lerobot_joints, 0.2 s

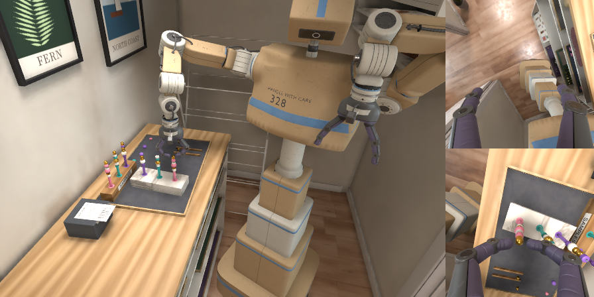R joints 114 45 -129 103 -65 11 -164, 384 -357 169, 0 0 -100, 63 -78 0, 19, tips 0 -18 130, 0 18 131. L joints 145 28 -113 107 -84 47 -109, 334 237 418, 0 0 -100, 0 -100 0, 126, tips 0 75 146, 0 -74 147. Torso joints 629. Base. Camera 1030 307 806, -70 -46 -54, -57 82 4
{"right_j1.pos": 113.5, "right_j2.pos": 45.1, "right_j3.pos": -129.4, "right_j4.pos": 103.5, "right_j5.pos": -64.5, "right_j6.pos": 10.6, "right_j7.pos": -164.0, "right_grip.pos": 15, "right_thumb_x.pos": 0.0, "right_thumb_y.pos": -18.1, "right_thumb_z.pos": 130.1, "right_index_x.pos": 0.0, "right_index_y.pos": 17.9, "right_index_z.pos": 131.1, "left_j1.pos": 145.4, "left_j2.pos": 28.5, "left_j3.pos": -112.7, "left_j4.pos": 106.7, "left_j5.pos": -83.8, "left_j6.pos": 47.0, "left_j7.pos": -109.0, "left_grip.pos": 100, "left_thumb_x.pos": 0.0, "left_thumb_y.pos": 74.5, "left_thumb_z.pos": 146.0, "left_index_x.pos": 0.0, "left_index_y.pos": -74.0, "left_index_z.pos": 146.6, "t1.pos": 629.2, "forward.pos": 0.0, "left.pos": 0.0, "turn_left.pos": 0.0}

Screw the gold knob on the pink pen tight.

{"right_j1.pos": 113.7, "right_j2.pos": 44.9, "right_j3.pos": -129.9, "right_j4.pos": 103.4, "right_j5.pos": -64.1, "right_j6.pos": 10.8, "right_j7.pos": -169.0, "right_grip.pos": 15, "right_thumb_x.pos": 0.0, "right_thumb_y.pos": -18.1, "right_thumb_z.pos": 130.1, "right_index_x.pos": 0.0, "right_index_y.pos": 18.6, "right_index_z.pos": 131.0, "left_j1.pos": 145.4, "left_j2.pos": 28.5, "left_j3.pos": -112.7, "left_j4.pos": 106.8, "left_j5.pos": -83.7, "left_j6.pos": 47.0, "left_j7.pos": -109.0, "left_grip.pos": 100, "left_thumb_x.pos": 0.0, "left_thumb_y.pos": 74.5, "left_thumb_z.pos": 146.0, "left_index_x.pos": 0.0, "left_index_y.pos": -74.0, "left_index_z.pos": 146.6, "t1.pos": 629.2, "forward.pos": 0.0, "left.pos": 0.0, "turn_left.pos": 0.0}
